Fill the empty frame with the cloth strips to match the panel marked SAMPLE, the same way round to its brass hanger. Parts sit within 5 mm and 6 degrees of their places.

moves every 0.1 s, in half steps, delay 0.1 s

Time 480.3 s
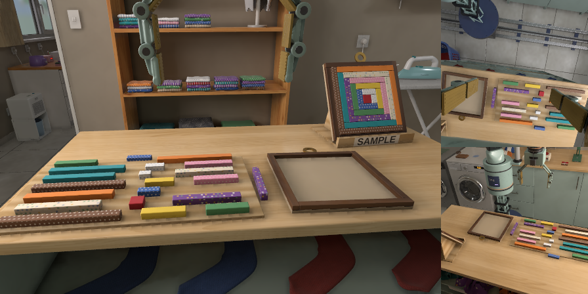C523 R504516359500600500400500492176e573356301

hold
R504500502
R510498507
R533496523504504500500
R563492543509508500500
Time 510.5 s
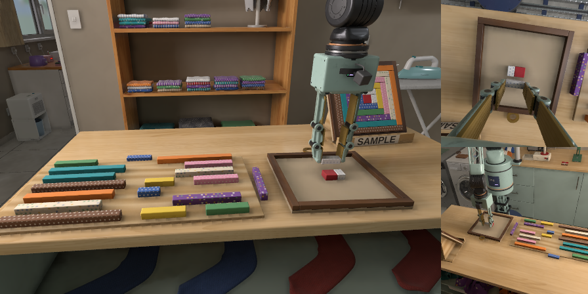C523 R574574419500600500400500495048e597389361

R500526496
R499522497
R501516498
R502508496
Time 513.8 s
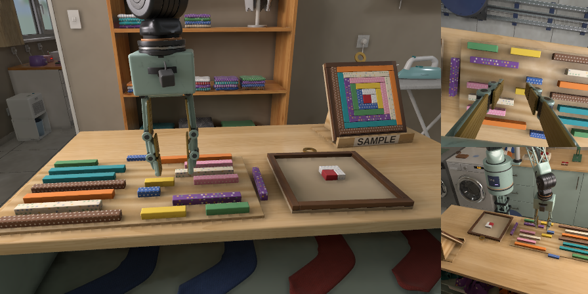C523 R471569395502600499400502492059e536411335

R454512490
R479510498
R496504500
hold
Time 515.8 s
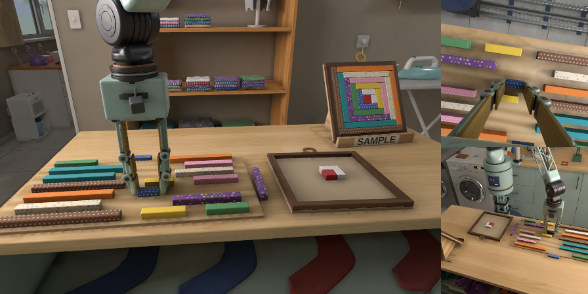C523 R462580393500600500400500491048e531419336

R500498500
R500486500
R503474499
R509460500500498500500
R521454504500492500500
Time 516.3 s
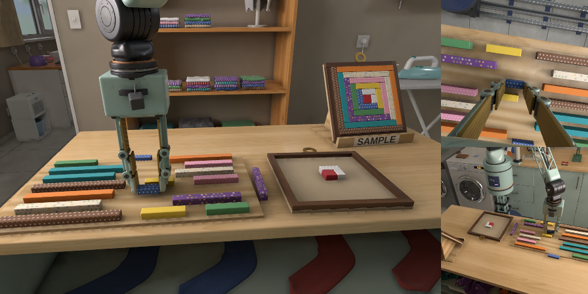C523 R462576393500600500400500491048e533415335

R553458511498476499500
R586468516498462499500
R610482522498454499500
R618488523498450499500
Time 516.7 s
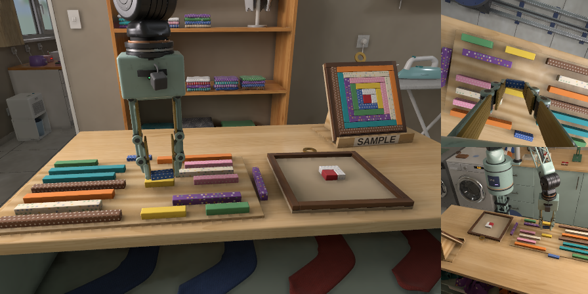C523 R476568395499600501405499470048e543403336

R620496524499448497500
R622498521498448495500
R621500522498448495500
R620500524500448496500
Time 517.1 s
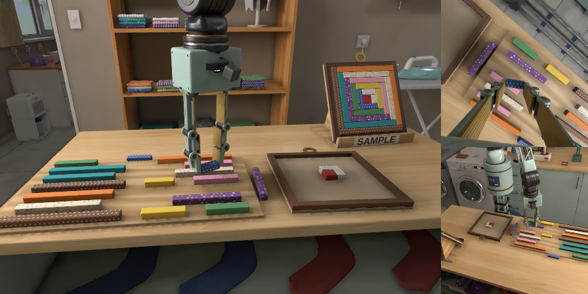C523 R502567400498600500423499436048e557394342

R621500523499448497500
R622500521499448497500
R623502523500448496500
R621506523500448496500
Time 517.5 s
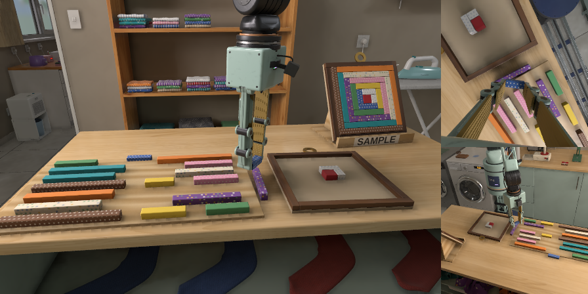C523 R528567405498600500454499411048e572388347

R618510523500450496500
R616514523500450496500
R600518519500456496500
R580520515500466496500
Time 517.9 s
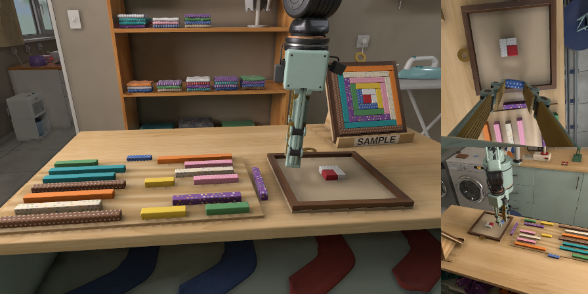C523 R553569410499600500491500400048e586386354

R547516508500480496500
R522512504501492498500
R505506503501498498500
hold
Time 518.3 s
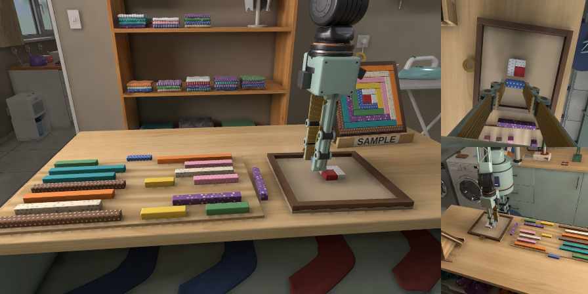C523 R562572411499600500504500400048e589387356

hold
hold
R500508500
R501516498
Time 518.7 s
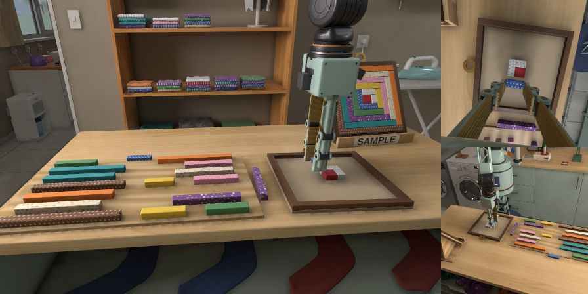C523 R562573412500600500504500400048e589388357

R503524499
R504524500
R504522502
R503516499
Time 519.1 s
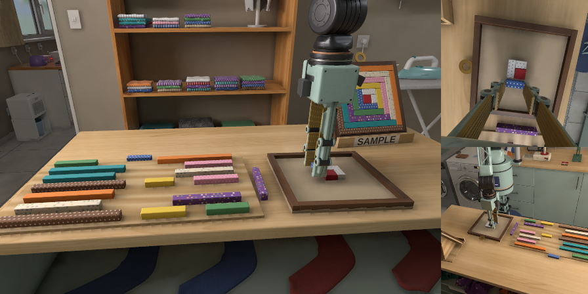C523 R563577412500600499504500400048e588391359

R503508499
R502504501501500498510
R500502500501500498507
hold
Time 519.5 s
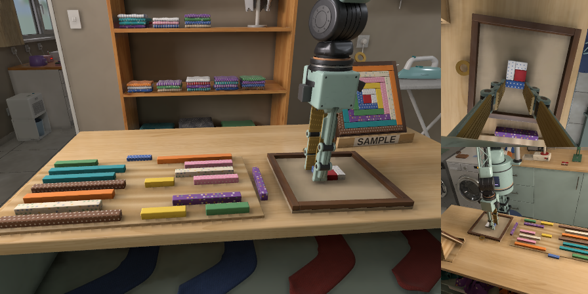C523 R563579412500600500504500400055e588392360

R500500500
hold
hold
hold
R500488500
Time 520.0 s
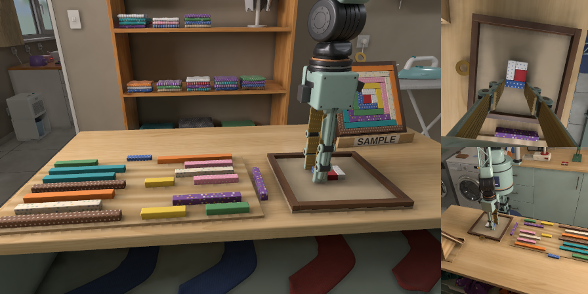C523 R563579411501600500504500400055e588392359

R498474499
R493460501500502500500
R479458505500508500524
R445464512500520500500
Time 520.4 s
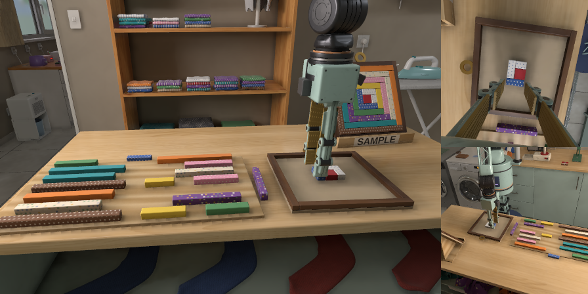C523 R562573412500600500503500400055e588387356

R408470519500534500500
R385484525498542499500
R377492528500546500500
R372498528499548502500
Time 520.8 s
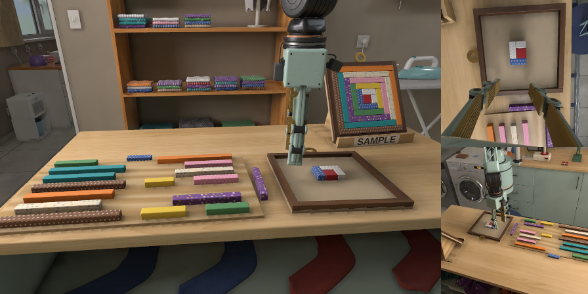C523 R542568416501600500477500403079e577392353

R371502525501546503500
R372504528503546504500
R372504528503548504500
R372502528503548504500
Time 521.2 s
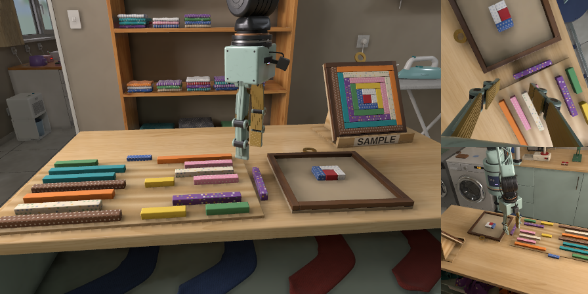C523 R515567422502600499444500417079e562403353

R372504528503546504500
R372504528503546504500
R371504529503546504500
R371506529504548504500
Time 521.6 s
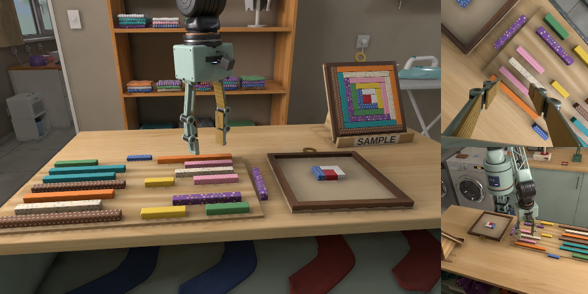C523 R488567428502600499419501441079e548420354

R372510528504546504500
R386514526504542504500
R399518523504536504500
R410518520504532506500
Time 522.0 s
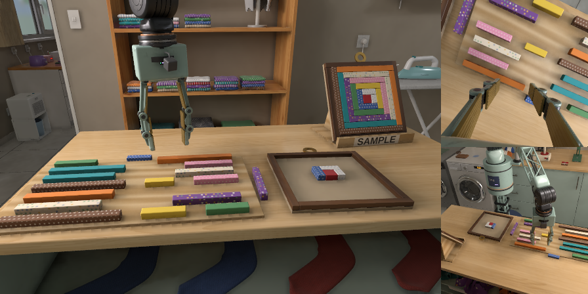C523 R462568433503600499404502471079e535444355

R421520519502528505500
R435522519503524504500
R453522514503516504500
R472518506503508504500
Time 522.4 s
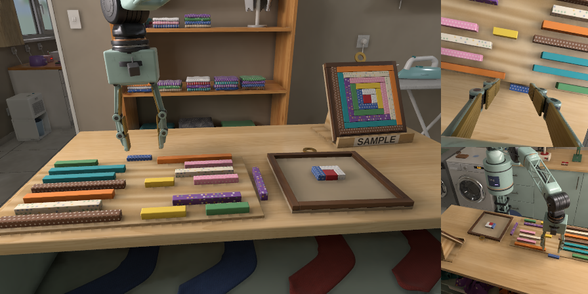C523 R447572436502600499400502491079e528469356

R489510504503504504500
R496504503
hold
hold
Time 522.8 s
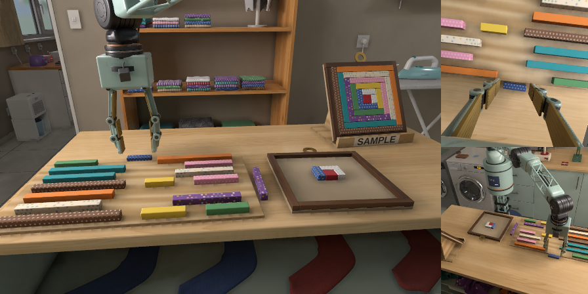C523 R445573437501600500400501494079e528470355

R499510502
R499518502500502500500
R499526502
R500524500
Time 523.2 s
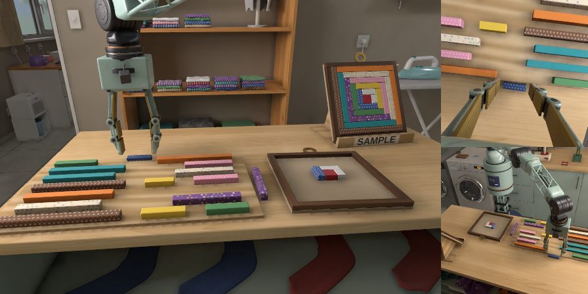C523 R445576437501600500400501494079e528473356

R498520499
R498516499
R500508500
R500502500499500502481
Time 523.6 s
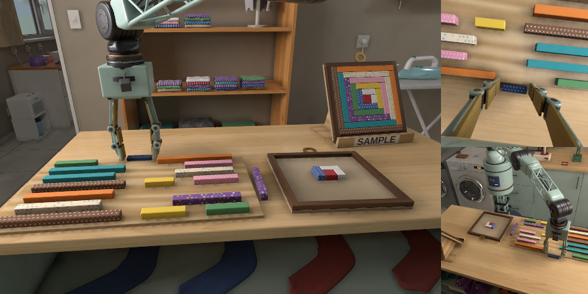C523 R444580437501600500400501494079e527475356

hold
hold
hold
hold
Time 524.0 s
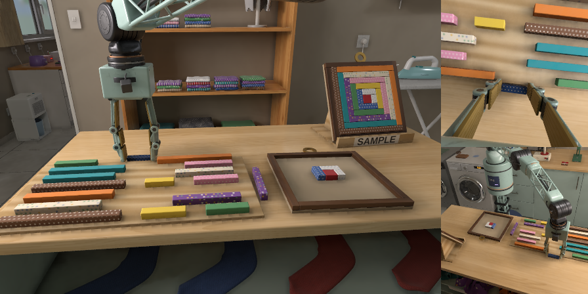C523 R444580437500600500400500494068e528475356

hold
R500498500
R500486500
R502470501
R508454497
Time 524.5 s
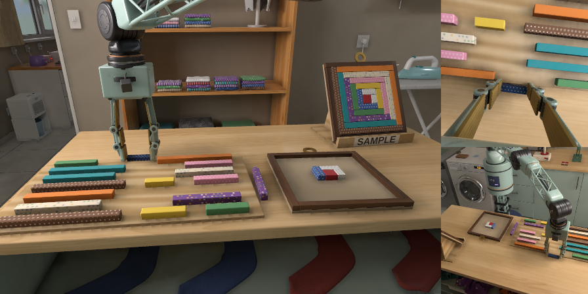C523 R444578437500600500400500494068e528472356

R518448496
R534454490
R552470486
R561480481
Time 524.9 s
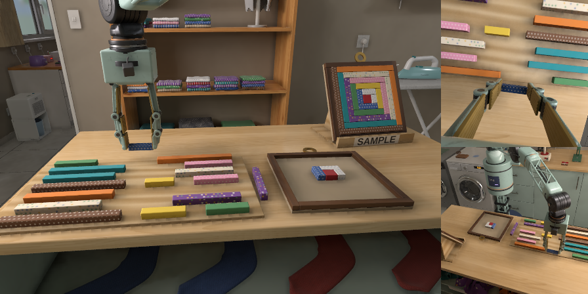C523 R450569436499600500400499494068e532451355

R571480480
R583486477
R597490472
R607494469
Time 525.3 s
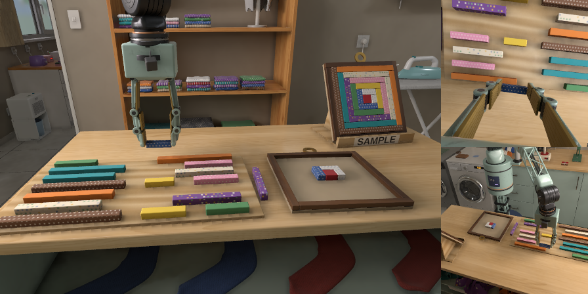C523 R466566431499600501400499494068e541427352

R618494465497502496500
R623498465
R623498465
R623498465
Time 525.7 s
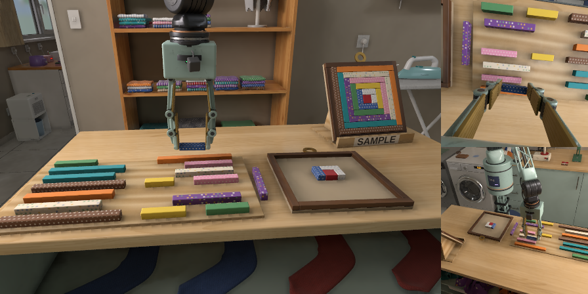C523 R491566423498600502400498495068e555407350

R621498464
R620498466
R622500467
R623500465
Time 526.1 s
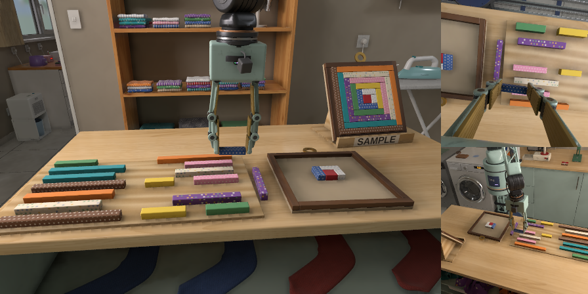C523 R517566416498600501400498495068e568393349

R622500467
R622502467
R622506467
R622510467
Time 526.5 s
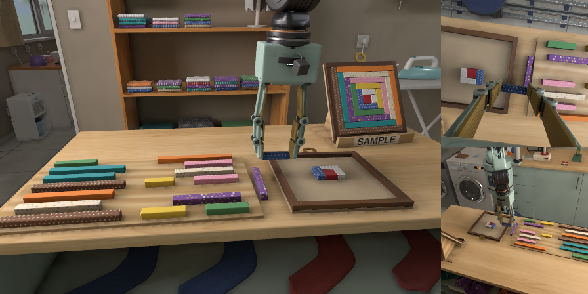C523 R544566408498600501400498495068e582384349

R617514467
R602518471
R580520480498502495500
R547518490
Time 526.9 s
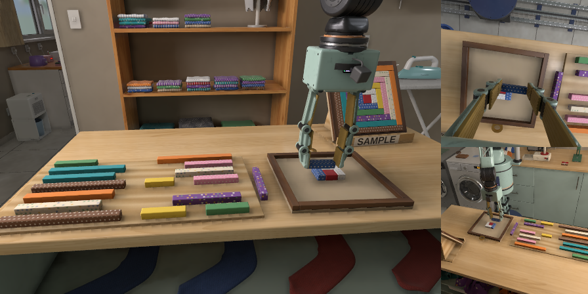C523 R567569401498600501400498495068e593380351

R520512496
R504506500
hold
hold
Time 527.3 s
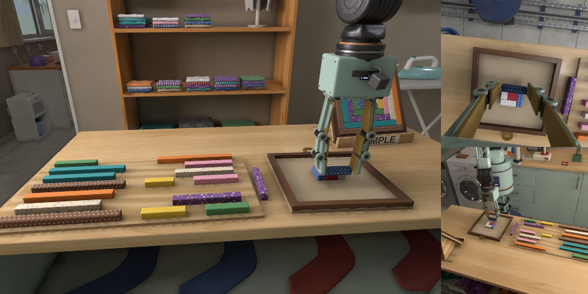C523 R572571400500600500400500496068e593381352

R501510503
R501518503
R500524504
R500524504
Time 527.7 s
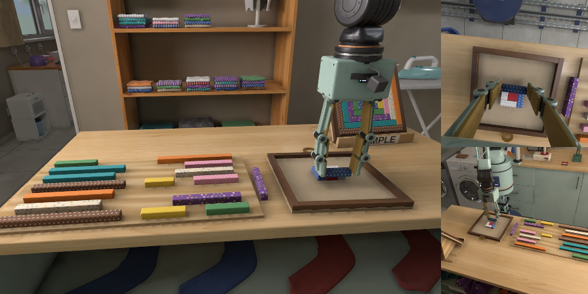C523 R572573400501600500400501496068e593383354

R500522504
R500516504
R499508502
R499504502500500500510
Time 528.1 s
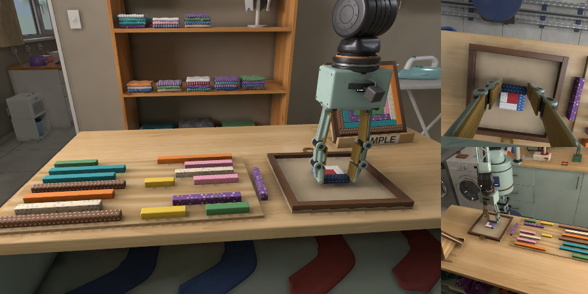C523 R572578401500600500400500496068e592386356

R500502500500500500507
hold
hold
hold
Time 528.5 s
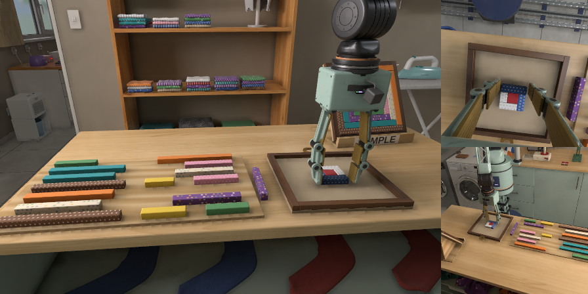C523 R572578401500600500400500496075e592386356

hold
R500490500
R498478499
R491466500
R478464500500500500504
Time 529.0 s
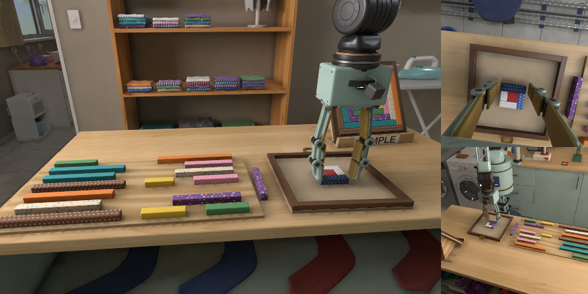C523 R571574401500600500400500496075e593383354

R444468501500498500500
R409476499
R385486498
R376492498
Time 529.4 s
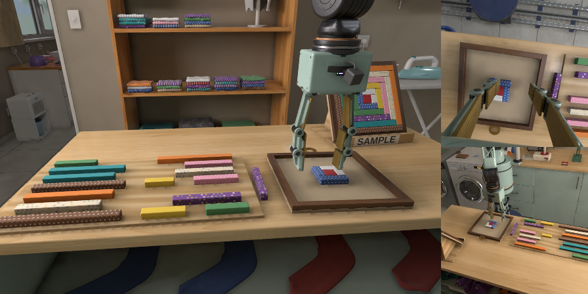C523 R554568401501600500400501495079e583382348

R371498498499498502500
R371500498
R374500497501498503500
R372502496
